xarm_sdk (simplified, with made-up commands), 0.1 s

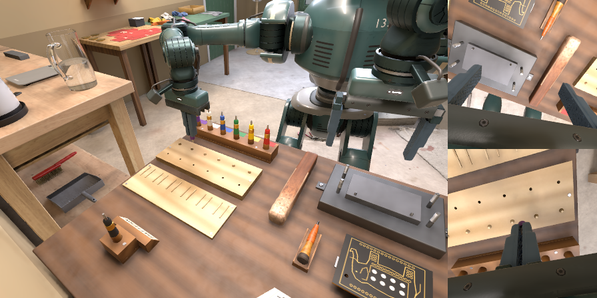R 399 -359 95, 1 0 -100, -22 -98 0, 3. L 479 42 200, 0 0 -100, 0 -100 0, 110. Base. Camera 870 -54 455, -72 -32 -61, -37 93 -5
right.set_servo_cartesian([399.2, -358.9, 94.7, -179.8, -0.3, -12.5])
right.set_gripper_position(24)
left.set_servo_cartesian([478.8, 42.5, 199.6, 180.0, 0.0, 0.0])
left.set_gripper_position(850)
base.move(0.0, 0.0, 0.0)

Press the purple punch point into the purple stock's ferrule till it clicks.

right.set_servo_cartesian([355.0, -375.9, 115.7, -179.8, 0.0, -12.5])
right.set_gripper_position(2)
left.set_servo_cartesian([478.4, 42.4, 199.7, 180.0, 0.0, 0.0])
